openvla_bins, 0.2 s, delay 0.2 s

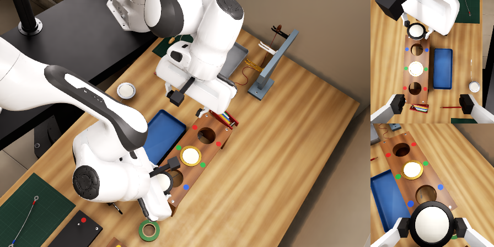R -66 155 1066, 49 13 86, 42 84 -36, 64. L -1 -54 1034, -34 71 62, -83 -54 15, 80. Camera 1221, 12 -43 -89

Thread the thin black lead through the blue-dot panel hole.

141 119 139 126 127 122 171 128 128 128 128 128 128 255
